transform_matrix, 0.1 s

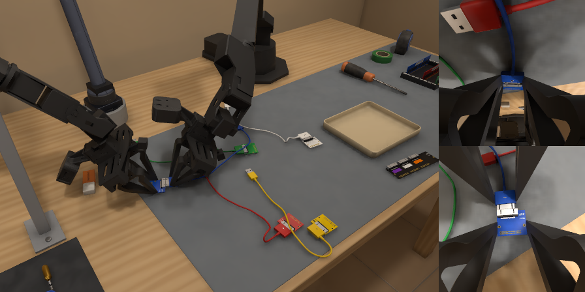R 274 -65 12, 31 42 -85, 80 -60 0, 34. L 295 -26 19, -32 -51 -80, 82 -57 4, 25. Camera 740 -326 498, -58 55 -61, 69 72 -1
right matrix: 0.515 0.799 0.310 0.274 0.683 -0.601 0.416 -0.065 0.519 -0.003 -0.855 0.012; gripper: 0.034
left matrix: 0.479 0.818 -0.318 0.295 0.644 -0.574 -0.506 -0.026 -0.596 0.038 -0.802 0.019; gripper: 0.025

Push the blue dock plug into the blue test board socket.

right matrix: 0.515 0.800 0.310 0.274 0.682 -0.601 0.417 -0.065 0.519 -0.003 -0.855 0.012; gripper: 0.024
left matrix: 0.483 0.817 -0.314 0.298 0.641 -0.575 -0.509 -0.025 -0.597 0.045 -0.801 0.020; gripper: 0.015
